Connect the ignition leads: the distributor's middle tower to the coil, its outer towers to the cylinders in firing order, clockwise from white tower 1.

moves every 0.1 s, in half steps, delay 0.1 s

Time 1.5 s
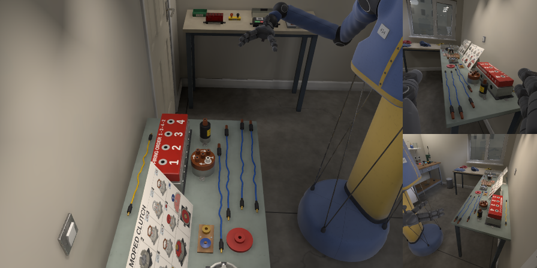C542 R574713662462507408408495538152t500408677i515590678m485590678e714738735

R502498499
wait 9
R503492497
R503478497e499480502
R501462498e499462502
R501450498e497452503
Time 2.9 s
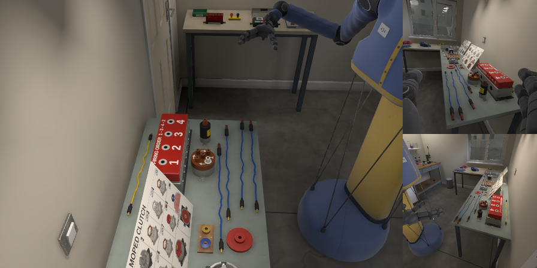C542 R574709662462507408408495538152t500408677i515590678m485590678e714734735

R502446499e497454503
R502450499e499456504
R502458499e501458502
R502470499e504460501
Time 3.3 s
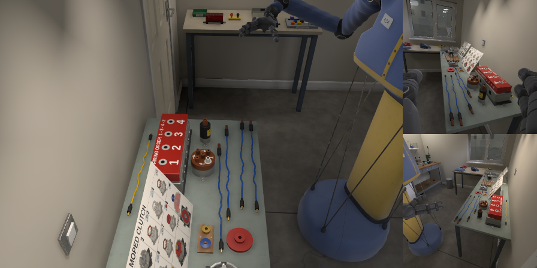C542 R574698662462507408408495538152t500408677i515590678m485590678e713725736

R502486499e504472501
hold
hold
hold
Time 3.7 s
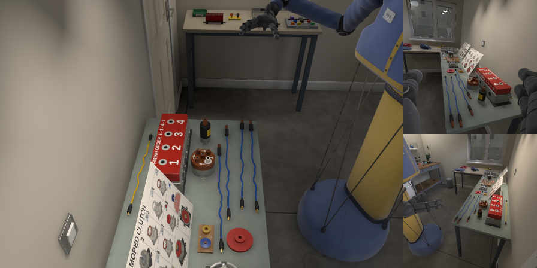C542 R574697662462507408408495538152t500408677i515590678m485590678e714722735

hold
hold
B502503502
B506508506
B511513511
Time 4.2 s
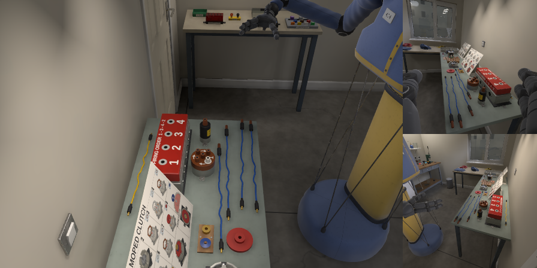C542 R573697661462506408407495537152t500408677i515590678m485590678e712722733

B516519515
B519525519
B523530523
B527534527
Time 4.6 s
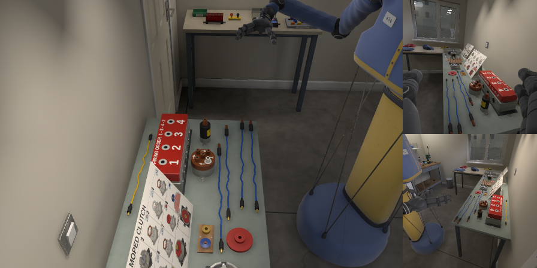C542 R565697641467507406406495532152t500408677i515590678m485590678e698722719

B530539531
B533543534
B536546536
B538549538
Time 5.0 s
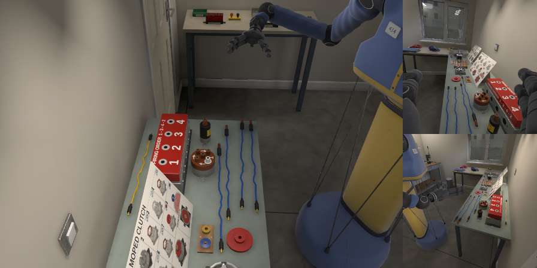C542 R552697604477507403403495523152t500408677i515590678m485590678e676722694

B539552541
B541554542
B542556543
B542556543
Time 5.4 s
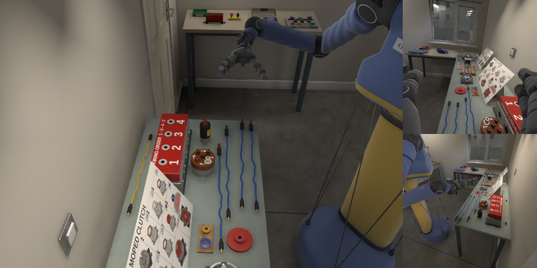C542 R541697553489507401401495511152t500408677i515590678m485590678e653722658

B543556544
B542555543
B541555543
B539553541
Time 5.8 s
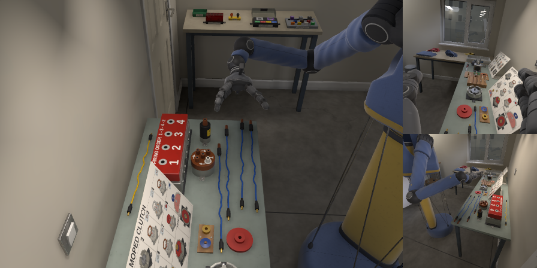C542 R537697499503507400400495497152t500408677i515590678m485590678e634722617

B538551539
B536547536
B534544535
B531540532
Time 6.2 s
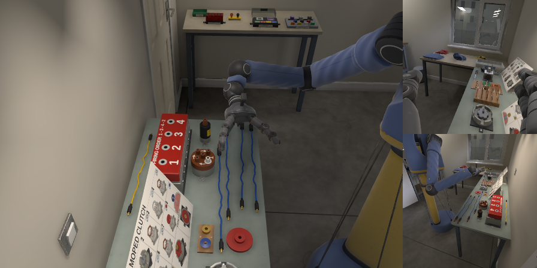C542 R540697450514507401401495485152t500408677i515590678m485590678e622722581

B528535528
R504496501 B524531524
B520526520
B516521516
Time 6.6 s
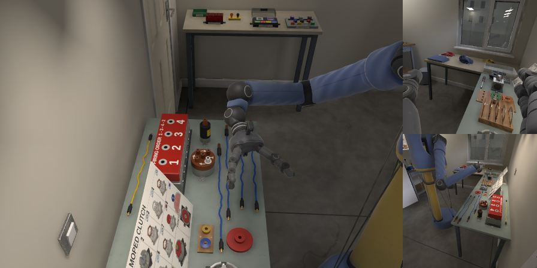C542 R544697417523507403403495477152t500408677i515590678m485590678e616722556

B512515512
B508510508
hold
hold
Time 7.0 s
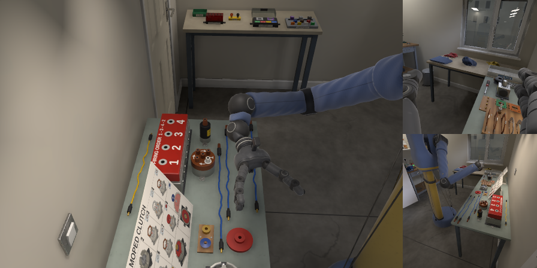C542 R547697404526507404404495474152t500408677i515590678m485590678e615722548

hold
hold
hold
R496504501501508502500t500503500i500497500m500497500
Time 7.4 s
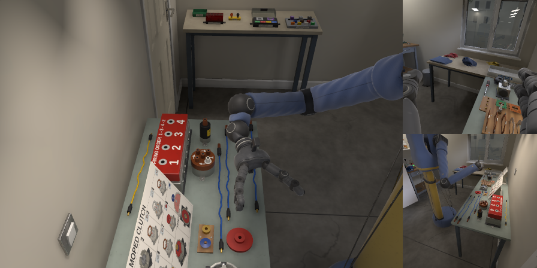C542 R547697405526506404404495474152t500408677i515590678m485590678e614722548

R482512506500520506500t500512500i500489500m500489500
R470520511501532511500i500488500m500488500
R460526516503542513500t500510499i500489499m500489499
R448534525504556516500t500508499i500490499m500490499
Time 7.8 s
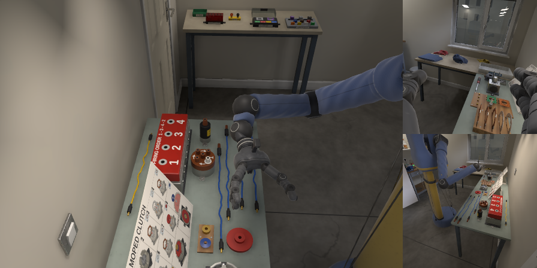C542 R541701406508508401401489491137t500419677i515579679m485579679e627728547

R436542530506568516500t500507500i500489500m500489500
R433544534508574515500t500506500i500488500m500488500
R430542537510576511500t500506500i500488500m500488500
R430540543512574503500t500507500i500488500m500488500
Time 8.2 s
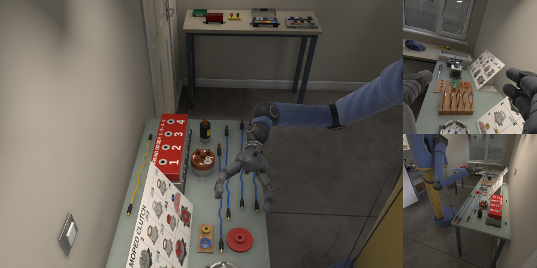C542 R525710414458511410411478539115t500428677i515565678m485565678e655743534

R431538548515574498500t500508500i500488500m500488500
R432534554517574492500t500508500i500488500m500488500
R434532559514572485500t500509500i500488497m500488497
R444528564511566476500t500509500i500488492m500488492
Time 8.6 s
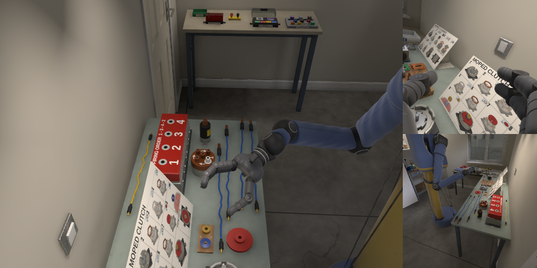C542 R508718426419521446442474577092t500437677i515551678m485551678e669756508

R449524565508562469500t500510500i500487486m500487486
R454522572502560463500t500510500i500488485m500488485
R460522580493556457500t500510497i500489490m500489490
R473518571488546460500t500512490i500490495m500490495
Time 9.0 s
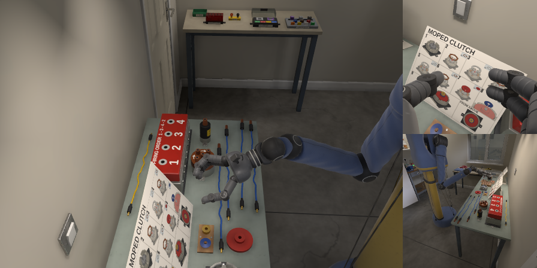C542 R497725443412544485475483595063t500449677i515534663m485534663e659764482

R486508552489532472500t500512485i500491499m500491499e438510413
R493502542489522480500t500512485i500494499m500494499e448506393
R495500540489520480500t500510491i500495500m500495500e445500390
R495504540489518480500t500508496
